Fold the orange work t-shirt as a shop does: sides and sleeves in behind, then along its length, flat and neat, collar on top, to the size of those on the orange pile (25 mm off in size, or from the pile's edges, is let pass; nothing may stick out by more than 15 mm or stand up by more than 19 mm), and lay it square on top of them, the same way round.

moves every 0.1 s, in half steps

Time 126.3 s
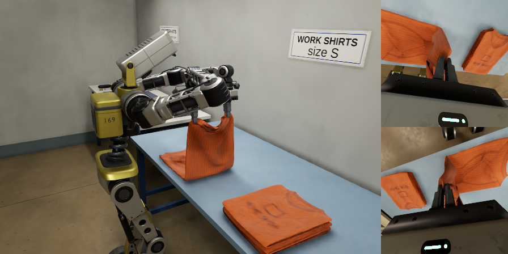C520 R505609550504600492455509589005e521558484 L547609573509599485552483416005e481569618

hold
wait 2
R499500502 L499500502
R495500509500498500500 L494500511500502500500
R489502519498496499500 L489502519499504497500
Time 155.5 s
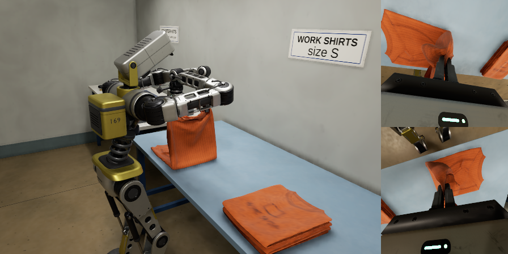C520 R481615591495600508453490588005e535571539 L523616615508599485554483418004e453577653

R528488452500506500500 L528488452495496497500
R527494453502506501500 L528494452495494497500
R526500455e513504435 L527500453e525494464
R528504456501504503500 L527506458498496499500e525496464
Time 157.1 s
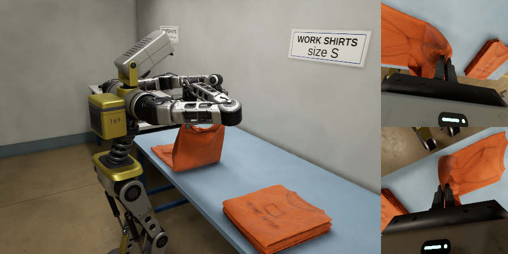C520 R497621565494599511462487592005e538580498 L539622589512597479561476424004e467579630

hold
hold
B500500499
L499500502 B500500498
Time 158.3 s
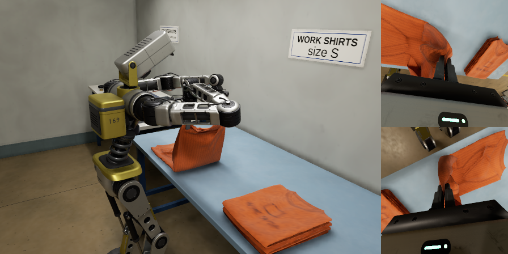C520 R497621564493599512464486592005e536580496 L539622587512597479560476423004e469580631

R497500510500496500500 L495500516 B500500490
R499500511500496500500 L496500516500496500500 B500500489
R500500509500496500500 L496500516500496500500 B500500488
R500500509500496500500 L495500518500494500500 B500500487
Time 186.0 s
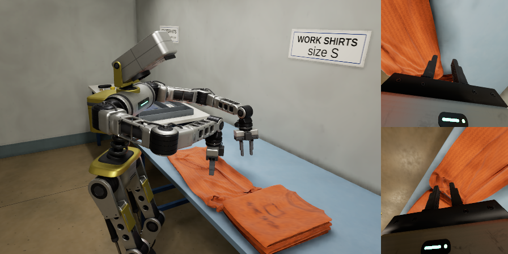C520 R524650508500600500515500599025e480590451 L573656565511598486599491511034e518598625

R491502480500506500500 L499500504 B500500517
R490500478500506500500 L499500504 B500500517
R490500476501506502500 L499500504 B500500518
R490500476500506500500 L499500504 B500500519
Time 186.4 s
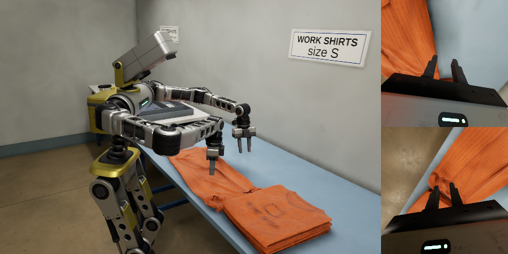C520 R525651509500600500514500599025e482590451 L572655574512598487598491517034e514597631

R488500474500508500500 L499500504498498501500 B500500520
R486500473500508500500 L499500504 B500500521
R487500473500508500500 L499500504 B500500522
R488500470500508500500 L499500504 B500500522
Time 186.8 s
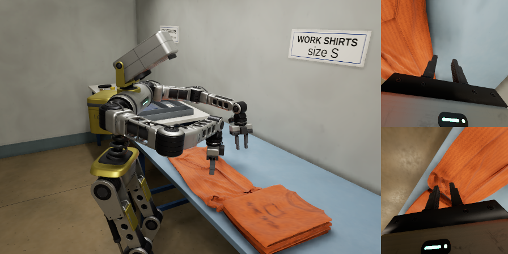C520 R525651510500600501514499599025e485590449 L570656584512598487597491524034e508598638

R487500468500508500500 B500500523
R485500468500508500500 L500500502 B500500523
R486500468498510502500 L498500502 B500500524
R486500468498510502500 L498500502502498500500 B500500524
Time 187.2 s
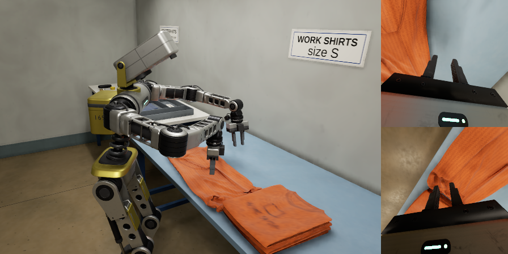C520 R525651510500600500513500599025e488590448 L567655595513598488595491531034e501598644

R485500468500510500500 B500500524
R485500466500510500500 L500500500 B500500524
R486500463500510500500 B500500525
R485500465500508500500 L500500502 B500500525
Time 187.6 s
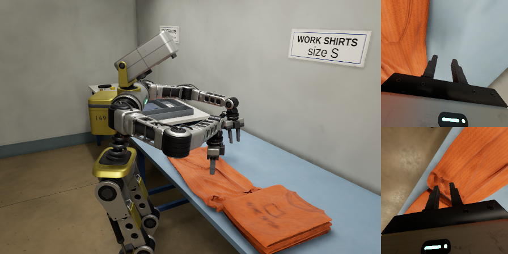C520 R525651510500600500513500599025e490590447 L563656606514598490592491538034e494597650

R485500465500508500500 B500500525
R486500465500510500500 L500500500 B500500524
R485500465500512500500 B500500524
R483500464500510500500 B500500524
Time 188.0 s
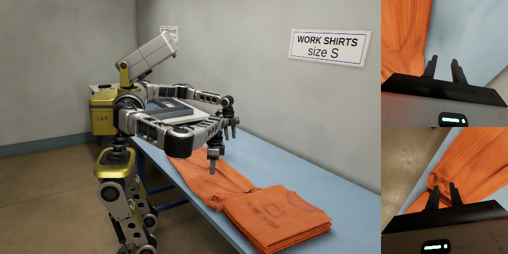C520 R525651510500600501513499599025e492590446 L559656617515598491589491545034e487597655

R486500466500508500500e472490472 B500500524
R487500466500510500500 L500500498 B500500523
R485500467500510500500 B500500523
R484500465498510502500 B500500523
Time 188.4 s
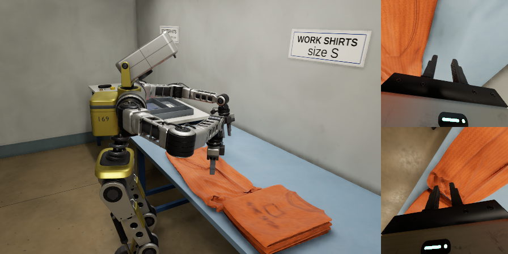C520 R525651510500600501513499599025e493589445 L554656626516598492585491551034e479598660

R486500467498508502500 L502500498 B500500522
R487500469500508500500 B500500521
R485500468500510500500 L502500496500502500500 B500500520
R486500468500510500500 L502500496 B500500520
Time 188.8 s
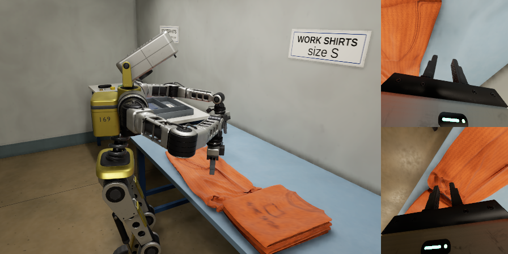C520 R525650510500600500514500599025e494589444 L549656634516598493582491557034e473598663

R488500470500508500500 L503500496 B500500519
R488500472500508500500 B500500518
R488500474500508500500 L503500496 B500500517
R488500476500506500500 L503500496 B500500516
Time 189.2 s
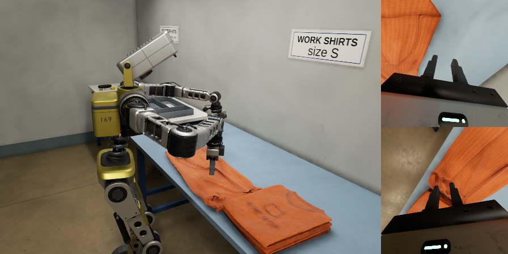C520 R524650509500600500515500599025e494588444 L545656641516598494579491561034e467598665

R488502475500506500500 L503500496500502502500 B500500515
R489502475500506500500 L503500496 B500500514
R491500477500506500500 L503500495 B500500512
R492498480500506500500 L503500495 B500500511
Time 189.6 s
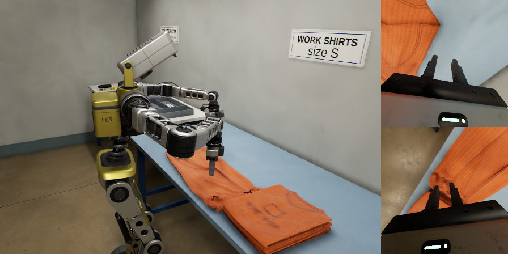C520 R524651508500600500515499599025e494588443 L542656645516599494577491563034e463598666

R492500482500506502500 L503500497 B500500510
R491500485500504502500 L503500497500502500500 B500500509
R493500486500504500500 L503500497 B500500508
R495500486 L503500495 B500500507
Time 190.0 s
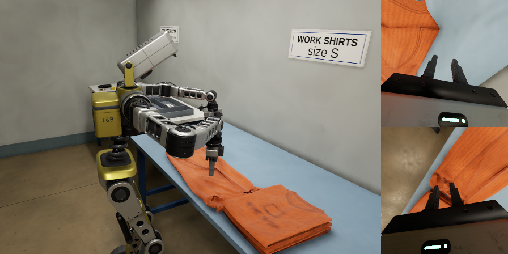C520 R524651507500600500516500599025e493588442 L540656648516599494576491565034e461598666

R497500489500504500500 L503500495 B500500506
R496500491 L504500495500502500500 B500500504
R496500493500502500500 L504500495
R496500493500502500500 L505500495 B500500501
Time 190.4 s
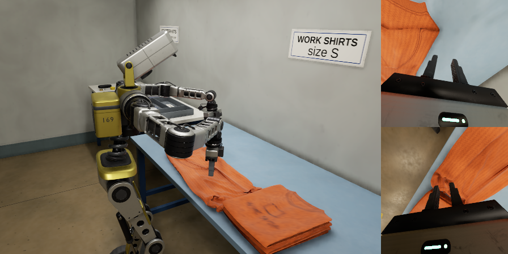C520 R523651507500600500516500599025e492588442 L539656648516599494575491565034e460598666

R497500495 L505500495
R499500498 L503500497
R499500498 L501500498501502498500
L501500498
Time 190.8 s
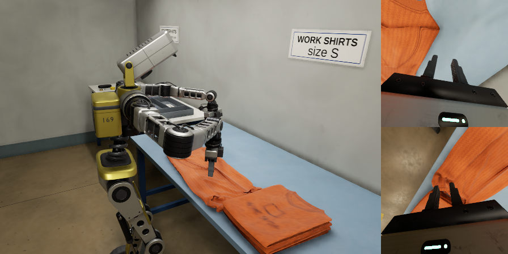C520 R523651506500600500517500599025e491588441 L540656647516598495576491565034e461598666

L500500500500500500500
hold
hold
L488504499500502500535
